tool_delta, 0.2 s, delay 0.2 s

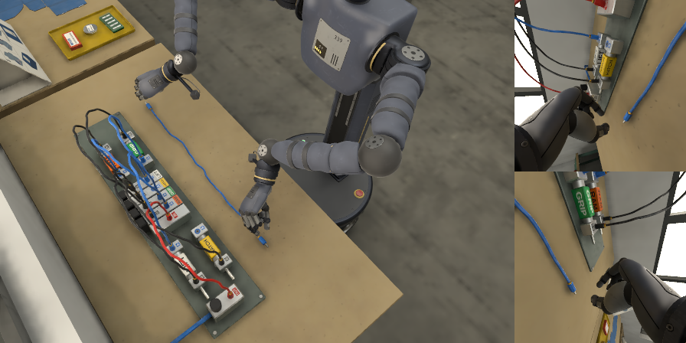R -368 1076 988, -46 75 47, -72 -2 -69, 8, tips 15 31 125, 15 63 125, 7 43 74, -10 40 66, -22 39 60. L 30 1078 484, 36 76 -55, 83 2 56, 7, tips 15 -31 124, 16 -63 125, 6 -43 74, -10 -40 66, -22 -39 60. Base. Camera 1155, 1 85 53, 100 -2 0

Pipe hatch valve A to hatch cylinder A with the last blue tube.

R527502531502478502501t500500500i500500500m500500500r500500500l500500500 L525499532499478499501t500500500i500500500m500500500r500500500l501500499 B500500500
